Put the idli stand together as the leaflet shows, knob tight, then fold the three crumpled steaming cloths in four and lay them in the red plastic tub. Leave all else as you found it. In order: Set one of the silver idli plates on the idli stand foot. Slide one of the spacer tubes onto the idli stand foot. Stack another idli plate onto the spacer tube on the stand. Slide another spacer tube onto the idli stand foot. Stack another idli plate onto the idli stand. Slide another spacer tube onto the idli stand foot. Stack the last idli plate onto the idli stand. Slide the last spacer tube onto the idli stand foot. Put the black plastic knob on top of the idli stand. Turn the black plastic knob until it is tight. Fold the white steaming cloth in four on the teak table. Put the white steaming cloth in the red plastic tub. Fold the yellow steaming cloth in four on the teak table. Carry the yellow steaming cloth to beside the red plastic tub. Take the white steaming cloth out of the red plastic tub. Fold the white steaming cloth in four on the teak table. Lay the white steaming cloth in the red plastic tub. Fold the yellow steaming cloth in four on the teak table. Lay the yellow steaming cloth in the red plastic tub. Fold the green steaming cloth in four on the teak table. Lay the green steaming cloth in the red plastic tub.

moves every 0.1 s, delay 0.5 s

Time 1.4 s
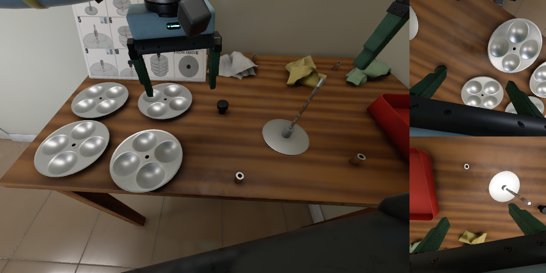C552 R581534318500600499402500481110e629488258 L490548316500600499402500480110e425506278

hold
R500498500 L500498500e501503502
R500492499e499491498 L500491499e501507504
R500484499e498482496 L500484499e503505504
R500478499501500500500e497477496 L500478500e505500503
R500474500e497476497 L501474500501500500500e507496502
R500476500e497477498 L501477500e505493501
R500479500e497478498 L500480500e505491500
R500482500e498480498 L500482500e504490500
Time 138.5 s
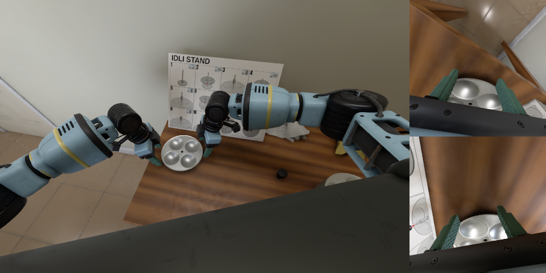C552 R500635337480598496520500402070e582563314 L458635328521598503480501598071e396578269

hold
R499500500 L501500500
R498500499 L502500500
R497500499 L503500500
R496500499 L503501501
R496500499 L504501501
R495500499 L505500501501500500500
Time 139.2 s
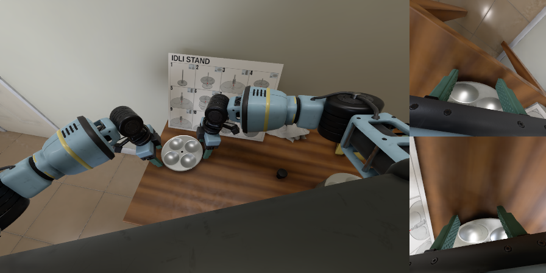C552 R500636337480598496520500402070e582564314 L458636328521598504480501598071e396578269

R493499498499499501500 L506500501
R492499498 L508500502
R491499497 L508500502501500499500
L509500501
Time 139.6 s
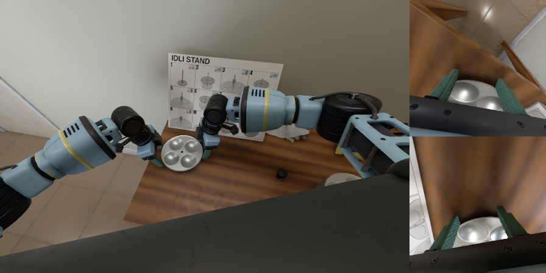C552 R499636337480598497520501402070e581564315 L459636329521598503480501598071e397579269

R491499497
hold
hold
R491493496 L509494501e501496503
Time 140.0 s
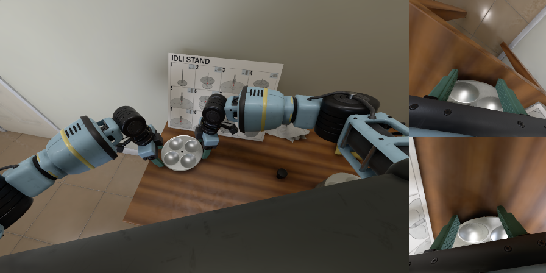C552 R498636337481598496520500402071e580564315 L459636329519598504480500598072e397578270

R490486496 L509487500
R490479496 L509480500501500497500
R491477494 L510477499
R491474493500501504500 L510474500501502497500
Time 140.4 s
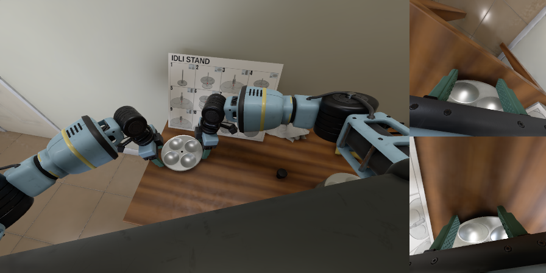C552 R498636337482598496520500402071e580564315 L459636329518598504480500598072e397578270

R492474492500502504500 L510473501501503497500
R493473492499503503500 L511473500500504497500
R493473491499503503500e504487502 L512473500500504496500
R494473491499504503500e505486502 L513474500501505496500
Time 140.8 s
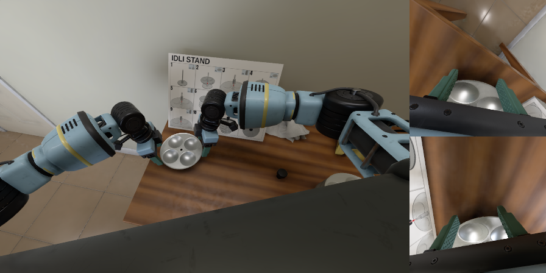C552 R498629337482598496520500402071e581561316 L459630328518598504480500598072e396575271

R495474490499504504500 L514474500501505497500
R497473490500504504500 L516473500500505497500
R498473491500504503500 L517473499500505496500
R498474490499504503500 L518474499501505496500
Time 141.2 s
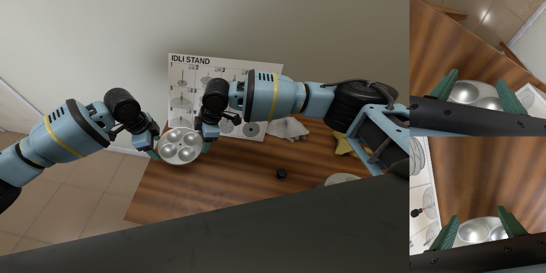C552 R499618334482598498515500401071e584555316 L459619328518598503484500599072e395570272

R499474490499504504500 L518475498501506497500
R500474490499504504500 L520475498500506497500
R501473491500504504500 L521475498500505496500
R501474490500503504500 L521475497501505496500e508488509
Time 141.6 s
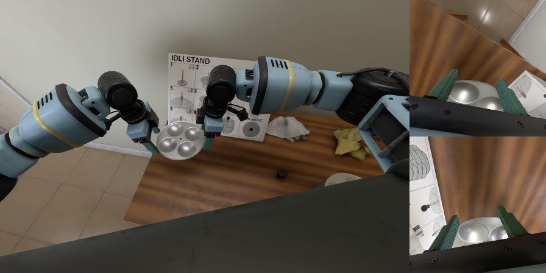C552 R502608331482598499507500400072e587550316 L461608328518598501491500600072e396566275

R501475490500503503500e509487497 L522475496501506496500e509487509
R501477491500503503500e508487497 L522478497500505496500
R500480492500503504500 L521481497500505496500
R499485493500502504500 L519486497500504496500
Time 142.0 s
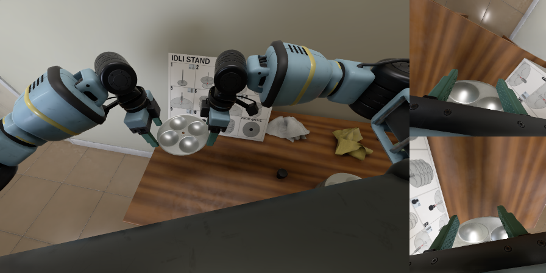C552 R506597328482598500500500400072e592545315 L465597327518598500498500600072e399561279

R497488495500501504500 L517489497500503496500
R494492497 L514493498
L512497498
hold
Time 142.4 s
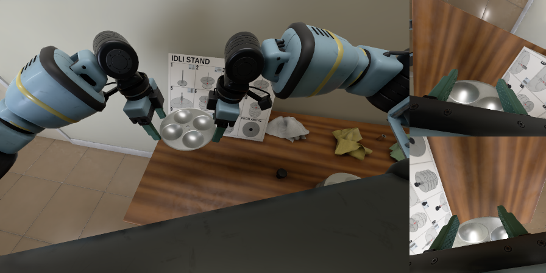C552 R510588325482598502494500400072e597540314 L470588327518598499505500600072e402556282

hold
B499498496
B495494486
B490489473
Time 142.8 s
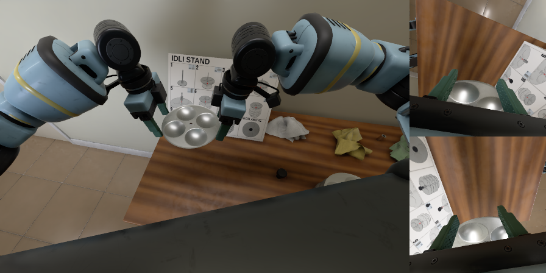C552 R512585324482598502492500400072e598539313 L471586326518598499506500600072e403554283

B485484459
B480479447
B476476437
B474474431
B474473429
B474473429
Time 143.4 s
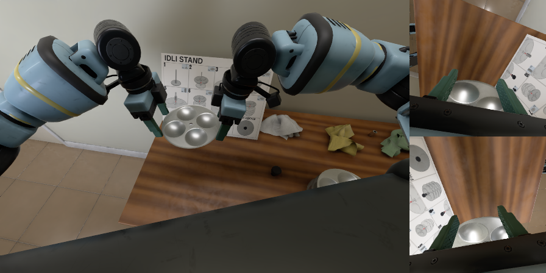C552 R512586324482598502492500400072e602539310 L472586326518598498506500600072e406554284

B475474432
B477477440
B481480449
B486484460
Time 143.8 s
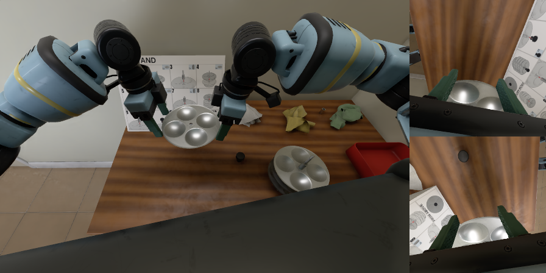C552 R512585324482598502492500400072e603539309 L471586326518598498506500600072e407554285

B491490473
B496496488
hold
hold
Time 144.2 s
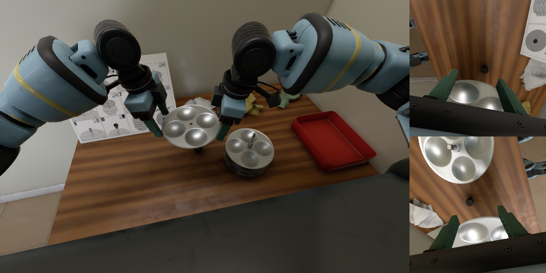C552 R512585324482598502492500400072e601539311 L471586326517598498506500600072e405554284

hold
hold
hold
hold
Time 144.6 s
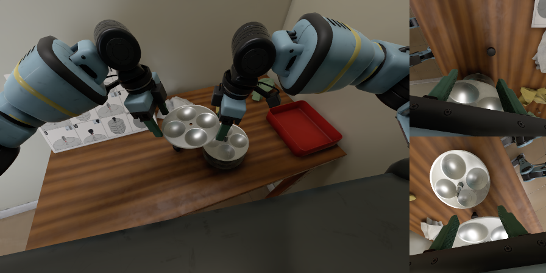C552 R512585324482598502492500400072e598539313 L471586326517598499506500600072e402554283

hold
R497499500500500504500 L518499501500503496500
R505499500500502504500 L525499503500504497500
R511499501500503504500 L532499505500505497500
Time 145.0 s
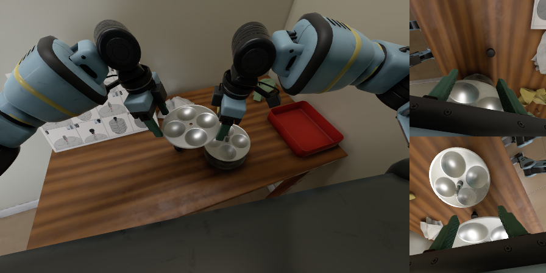C552 R512585324482598502492500400072e598539313 L471586326518598499506500600072e403554283

R514499501500504504500 L535500507500506496500
R514499501501505504500 L535500507501507496500
R513499501501505503500 L535499507501507496500
R513499502500505503500 L535500507500507496500
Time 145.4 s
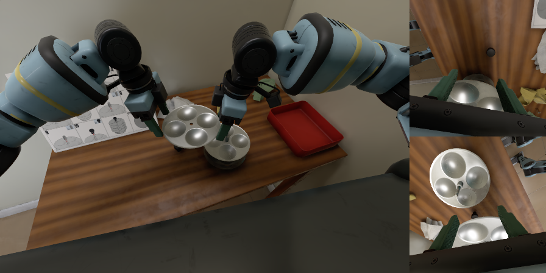C552 R514586324482598502490500400072e601539312 L473586327518598498508501600072e406554285

R512499502500505504500 L533500507500508496500
R509499501501505504500 L531501506500508496500
R507500501501505503500 L529501505500507497500
R506500501501505503500 L528501504500507497500
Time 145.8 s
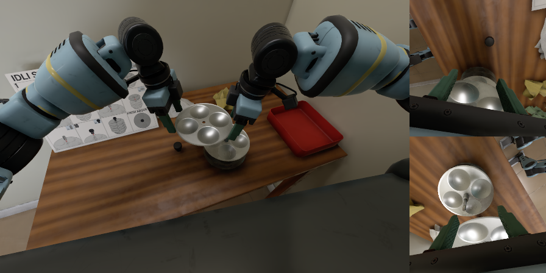C552 R523586325482598504482500402072e610540307 L483586331517598497516500599072e416553289

R504500501501505504500 L526500504500507496500
R502501501501505504500 L524501503500507496500
R500501500501505503500 L522502502500507496500
R499503501501504503500 L520504501500507496500
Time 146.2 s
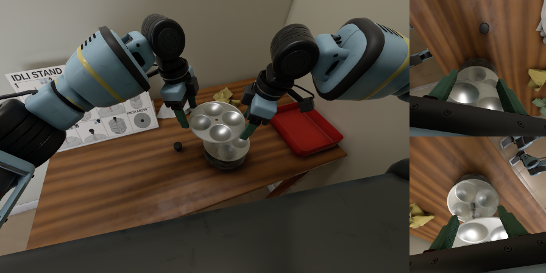C552 R531586325483598505473500404072e616540303 L492586335517598495525501597073e426551292

R497505502501503504500 L518506500500505497500
R496510503501502504500 L516511499500504497500
R495512503e500503499 L515514498
R494512502501500503500 L513513497
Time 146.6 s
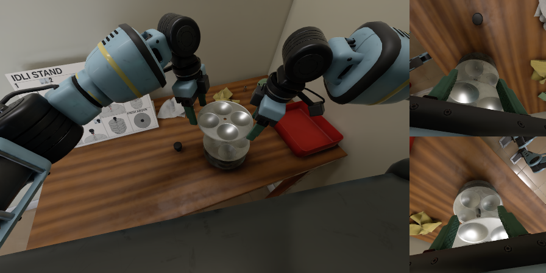C552 R536587325483598506464500407072e620541299 L498587339516598493534501594073e433550293

R493508502 L512509496500502496500
R493504502 L512505496
hold
hold
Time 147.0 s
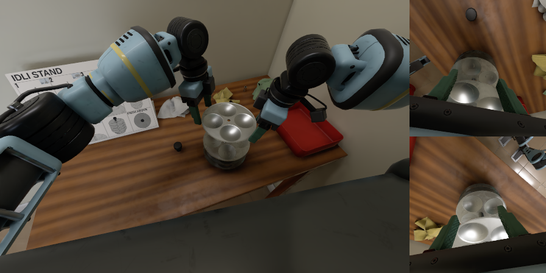C552 R538591325483598507459500409072e622542298 L501591340516598492539501592073e437551293

hold
R492499502 L511501495
R492500502 L511502495
R492501502 L511503495
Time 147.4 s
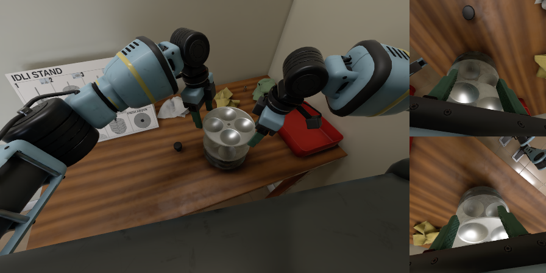C552 R539595325484598507459500409072e622543298 L502595341516598492540501592073e437553293

R493502502 L511503495
R493503502 L511503495
R492503502 L511504496
R492502503 L511504496
R492502502 L511503496
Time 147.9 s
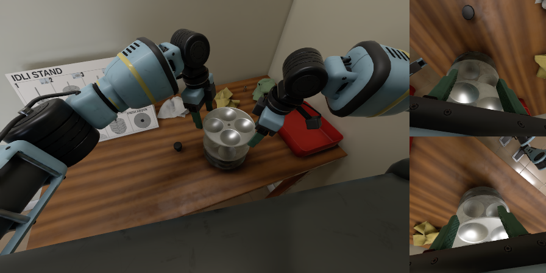C552 R539595325484598507459500409072e622543298 L502595341516598493540500592073e437553293

R492501502 L511502495
R492500502 L511501495
hold
hold
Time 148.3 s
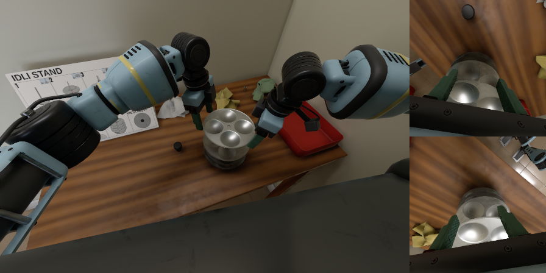C552 R539597325484598507459500409072e622544298 L502597341516598492540501592073e437554293

hold
R492502503 L511503496
R492506503 L511507496
R492510502 L511512495
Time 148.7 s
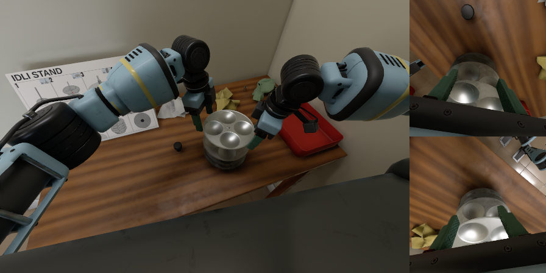C552 R539598325484598507459500409072e622545298 L502598341516598493540500592073e437555293

R492513502 L511514495
R492514502 L511515495
R492513503 L511514496
R492510503 L511511496e502505499
R492505502 L511507495
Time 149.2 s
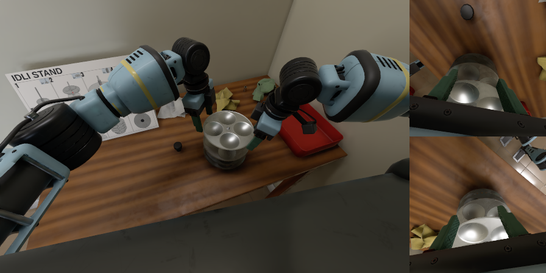C552 R539601325484598507459500409072e622546297 L502600341516598493540500592073e437556293

R492501502 L511503495
hold
R492500502501499503500
hold
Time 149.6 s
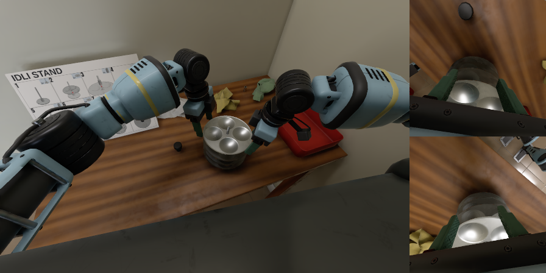C552 R539607325484598507459500409072e622549297 L502607341516598492540501592073e437559292

L510501495
R494500502 L509501496
R495500501 L508501496
R497499500 L506501497
R499499499 L503500498
